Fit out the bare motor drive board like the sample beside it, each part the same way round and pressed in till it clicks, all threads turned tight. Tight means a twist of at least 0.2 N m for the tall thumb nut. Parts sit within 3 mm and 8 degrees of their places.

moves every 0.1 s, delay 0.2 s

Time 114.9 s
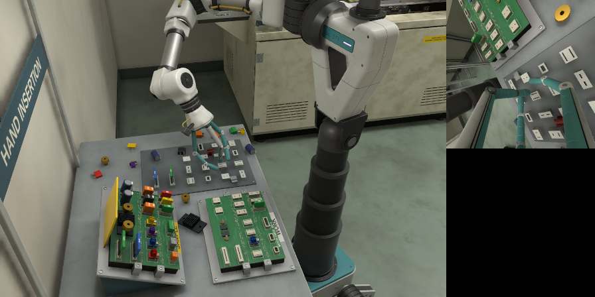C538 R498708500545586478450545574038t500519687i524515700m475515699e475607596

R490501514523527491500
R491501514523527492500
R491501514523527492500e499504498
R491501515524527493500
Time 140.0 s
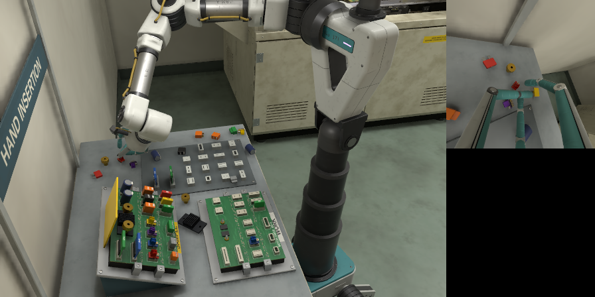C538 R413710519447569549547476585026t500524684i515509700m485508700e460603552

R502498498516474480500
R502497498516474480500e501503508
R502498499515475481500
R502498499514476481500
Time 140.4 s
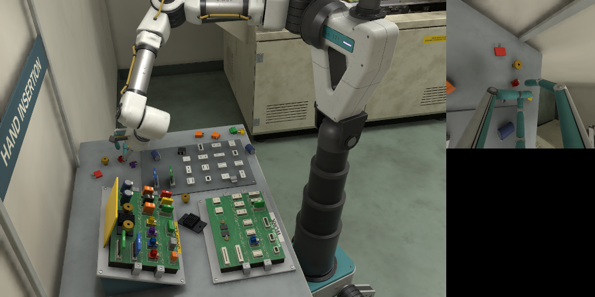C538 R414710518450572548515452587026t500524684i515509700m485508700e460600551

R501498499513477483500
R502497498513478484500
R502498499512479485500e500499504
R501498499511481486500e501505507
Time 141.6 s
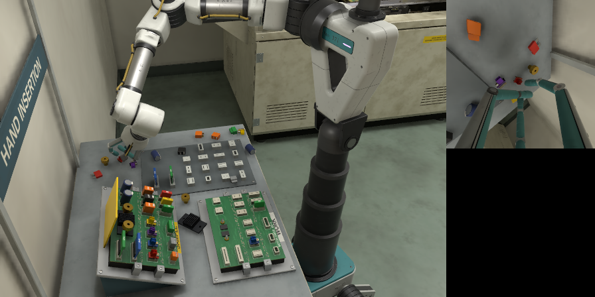C538 R413713518455577546446436554026t500524684i515509700m485508700e461602554

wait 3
Rt500493504
hold
Rt500493504
Rt500494503
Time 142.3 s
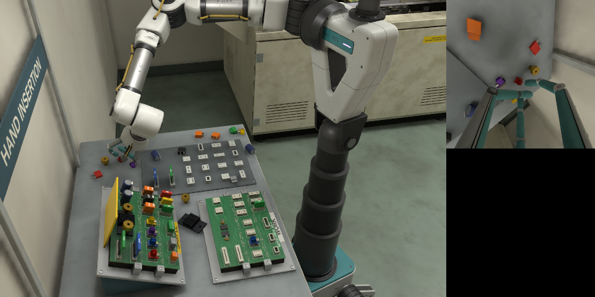C538 R413713518455577546445436554025t500522685i515509700m485508700e461602554

hold
hold
hold
hold
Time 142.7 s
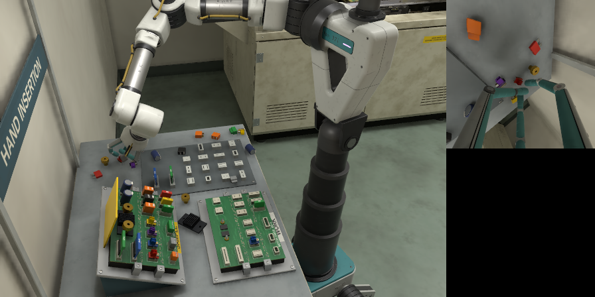C538 R413713518455577546445436554019t500513690i515509700m485508700e461602554

hold
R501503501500498501500
R501508503499495501500
R500513505499494501500
R500514505499493500500
R500512504500495500500
R500509502
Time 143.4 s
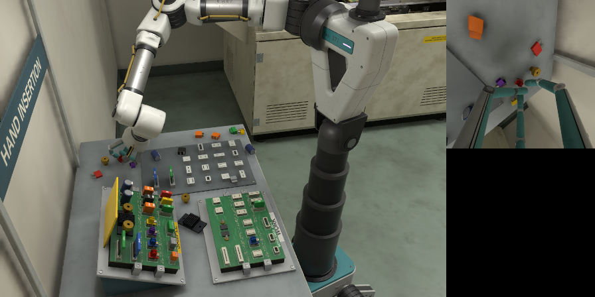C538 R413715519453577543444436553019t500512690i515509700m485508700e461603555

R500505501
hold
hold
hold
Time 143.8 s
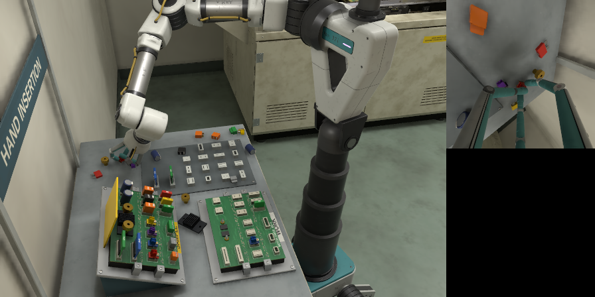C538 R412719520451577541442436550019t500512690i515509700m485508700e461604556

hold
Ri495497501m506497500
hold
Ri495497500m506497500
Ri493496499m506497499
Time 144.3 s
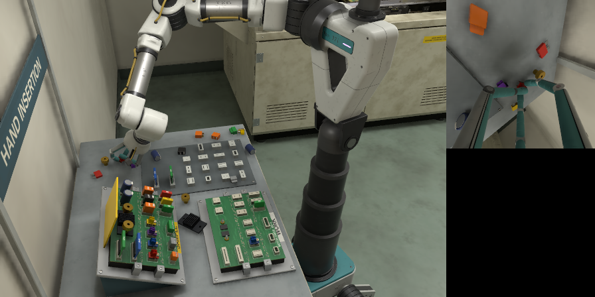C538 R412719520451577541442436550017t500512690i514508700m486508700e461604556

Ri492495498m507497499
Ri491496497m508497499
Ri489496496m509498498
Ri489497496m511498497
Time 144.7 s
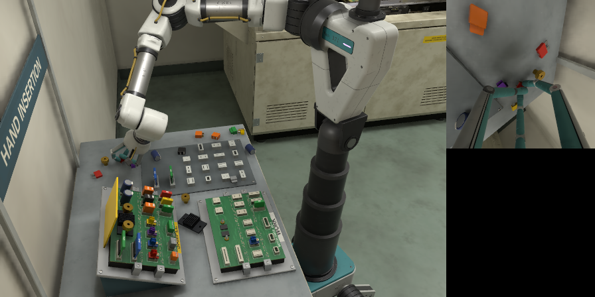C538 R412719520451577541442436550011t500512690i510505701m490505701e461604556

Ri488498496m512498496
Rm513499496
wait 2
R501495500
R501491500
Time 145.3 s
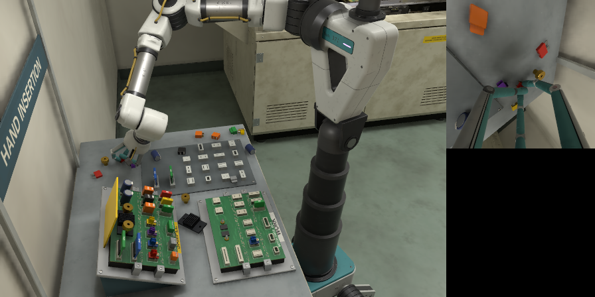C538 R412719520451577541442436550010t500512690i510505701m490505701e461604556

R501487500
R501487500
R501490500
R501493500
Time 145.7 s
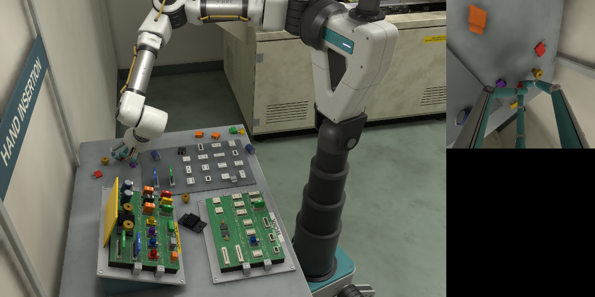C538 R412717520451577541441436550010t500512690i510504701m490505701e461603557

hold
hold
hold
hold
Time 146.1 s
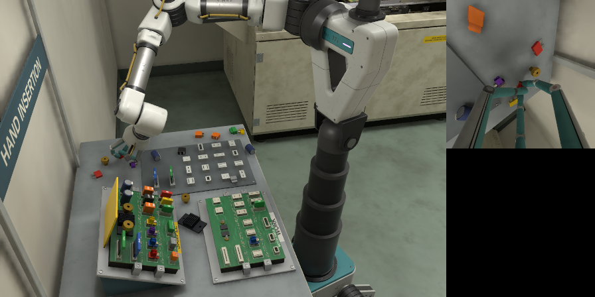C538 R412715520451577541442436550010t500512690i510504701m490505701e461602558

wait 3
R501481499
R503463497499501500500
R512451487495507500500
R525452475491514499500
R537464461486521498500
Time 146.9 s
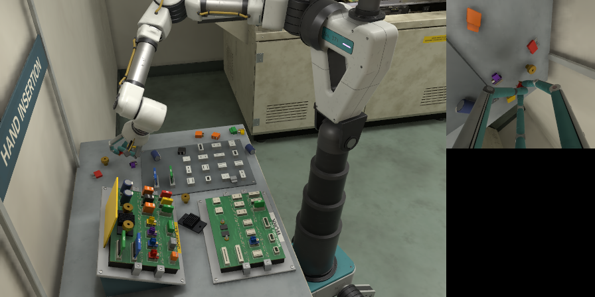C538 R412709520451577541442436551010t500512690i510504701m490505701e461600559

R545477453484527497500
R549486448483531496500
R551491446483533495500e496508475
R552492445485534494500e496510472
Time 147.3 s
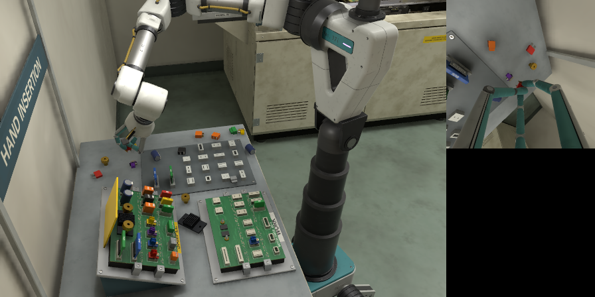C538 R422699510460583539452445568010t500512690i510504701m490505701e462595559

R552492445486534494500e497510471
R552493445488535494500e498513469
R552493446490536494500e498512470
R551493446492536493500
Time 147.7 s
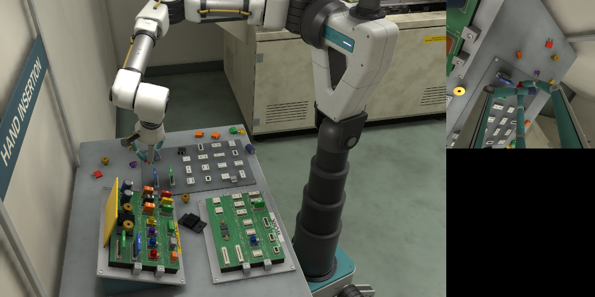C538 R442697491482592534483463591010t500512690i510504701m490505701e460597550

R551493446493536492500
R551492445495536492500
R552493446497537491500
R552494446499537491500
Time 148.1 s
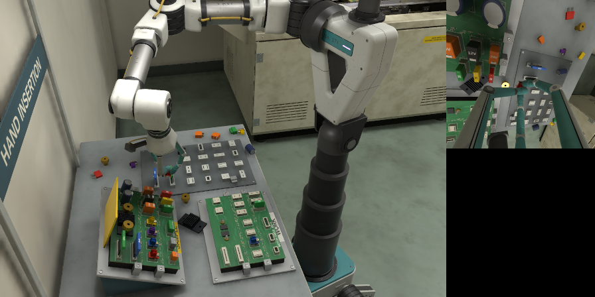C538 R459695473502596529518471594010t500512690i510504701m490505701e460601539

R552495446500536490500
R552495446502536490500
R552495445504536490500
R552495446506535489500
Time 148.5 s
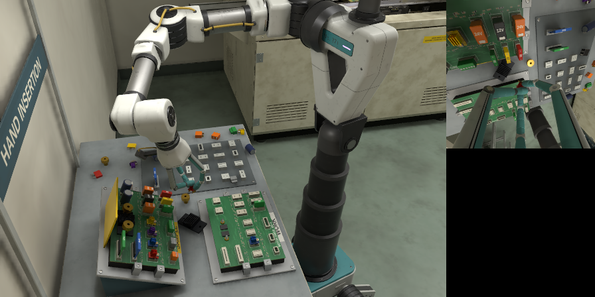C538 R477694456522595523551469580010t500512690i510504701m490505701e462607527

R552495445508535488500
R551495446510534487500
R552496446511534487500
R552499446512533487500
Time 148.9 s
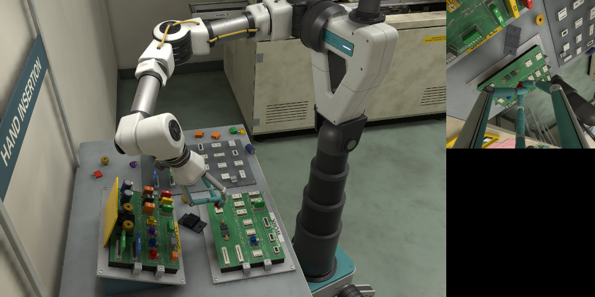C538 R495692438541589518572456553010t500512690i510504701m490505701e465613515

R550505449513530487500
R538522461510522490500
R524538475507514493500e520528479
R511546489503507497500e516527488
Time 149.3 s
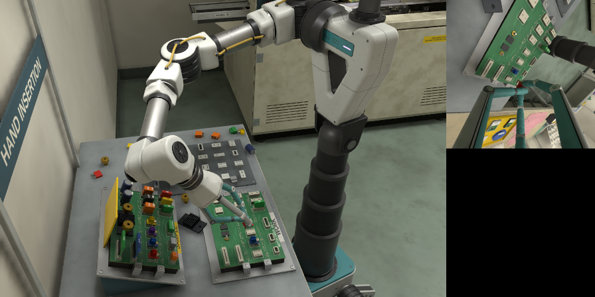C538 R512692421559580512578440519010t500512690i510504701m490505701e471621503

R505542497
R503529499
hold
hold
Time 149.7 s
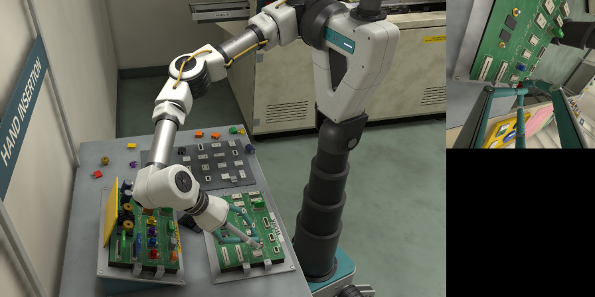C538 R517705417563577510576436509010t500512690i510504701m490505701e477629497

hold
hold
R501499500
hold
R501499500
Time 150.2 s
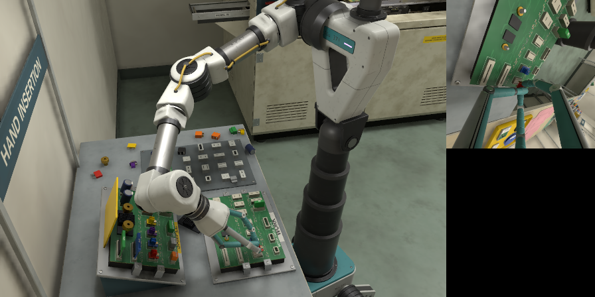C538 R517707417563577510577436509010t500512690i510504701m490505701e477631497

R500499500
hold
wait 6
R504498500499500507500
R506497501498500514500
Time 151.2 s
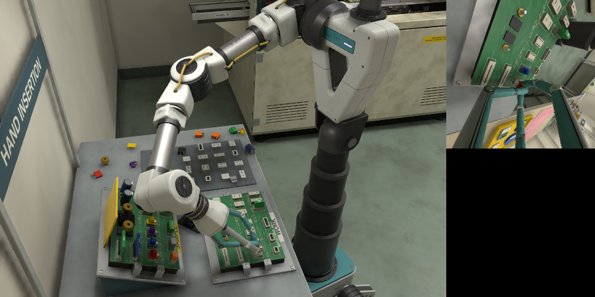C538 R516707417563577509577436510010t500512690i510504701m490505701e477631497

R508496501496500520500
R508496501496500521500
R507499500497500516500
R504502500
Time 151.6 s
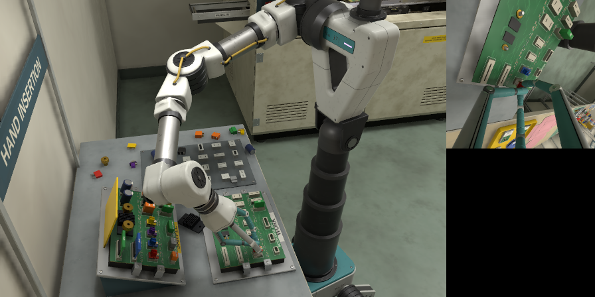C538 R517707417551586507585448511010t500512690i510504701m490505701e475627498

R502503500500500504500
hold
R503501500
R504500500
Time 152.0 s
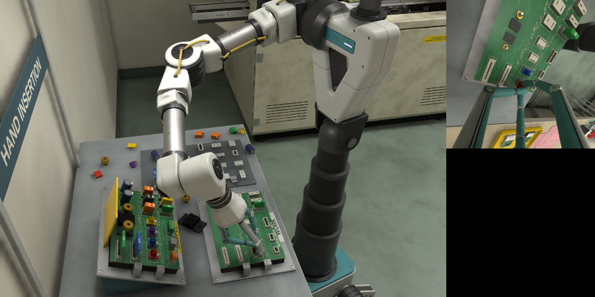C538 R517708417541591506590458512010t500512690i510504701m490505701e474622499

R505500501
R505499501
hold
R503500500500500499500
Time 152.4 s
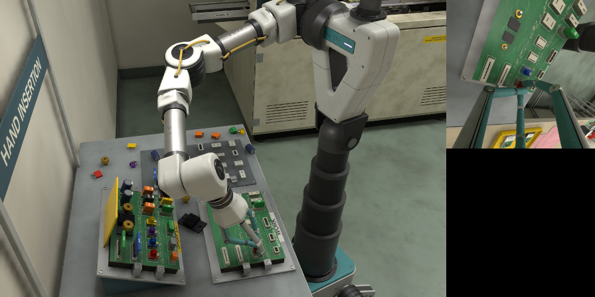C538 R518708417541591506590458512010t500512690i510504701m490505701e474622498

R500502500501500496500
R498503499501500491500
R497505499502500488500
R496506499502500485500
